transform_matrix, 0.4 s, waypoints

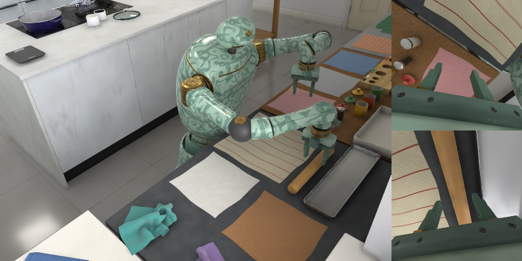R 644 -132 841, 0 -1 -100, 100 -6 0, 63. L 449 142 932, 0 0 -100, -96 -28 0, 60. Base. Camera 972 -1149 1734, -54 59 -60, 76 64 -6
right matrix: 0.063 0.998 -0.002 0.644 0.998 -0.063 -0.007 -0.132 -0.007 -0.002 -1.000 0.841; gripper: 0.063
left matrix: 0.282 -0.959 -0.002 0.449 -0.959 -0.282 -0.001 0.142 0.000 0.002 -1.000 0.932; gripper: 0.060
base: 0.000 0.000 0.000

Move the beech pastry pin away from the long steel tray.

right matrix: 0.062 0.998 -0.002 0.644 0.998 -0.062 -0.007 -0.146 -0.007 -0.001 -1.000 0.820
left matrix: 0.282 -0.960 -0.002 0.448 -0.960 -0.282 0.000 0.142 0.000 0.002 -1.000 0.932
